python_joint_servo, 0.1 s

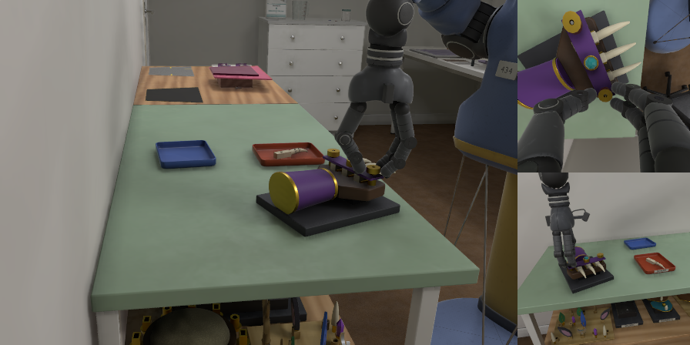R joints 125 8 -119 100 -61 30 28, 721 92 922, 0 0 -100, -89 45 0, 24, tips 0 -24 176, 15 22 178, -15 23 178. Torso joints 512. Camera 1366 749 1225, -49 -80 -34, -86 51 3
arm.servo_j([2.189, 0.139, -2.072, 1.747, -1.073, 0.531, 0.480])
arm.gripper.move(0.024)
arm.move_thumb(0.000, -0.024, 0.176)
arm.move_index(0.015, 0.022, 0.178)
arm.move_middle(-0.015, 0.023, 0.178)
torso.move(0.512)

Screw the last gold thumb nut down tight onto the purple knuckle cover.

arm.servo_j([2.229, 0.118, -2.129, 1.752, -1.000, 0.558, 0.050])
